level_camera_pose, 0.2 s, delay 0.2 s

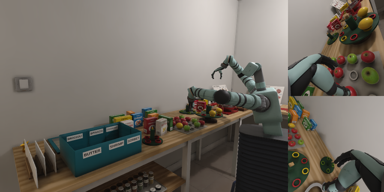R 718 66 1678, 0 100 0, -83 0 56, 55, tips 13 5 104, 18 73 105, 3 73 105. L 399 333 1394, 1 100 1, -8 1 -100, 62, tips 13 -2 105, 18 -76 106, 4 -76 105. Base. Camera 479, 0 15 99, 100 -1 0
R679516670500600500417500556055t500500500i500500500m500500500 L600583599501600501492501400062t500500500i500500500m500500500 B500500500

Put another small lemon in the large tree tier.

R679516669500600500417500556056 L579591589500600500493500400061
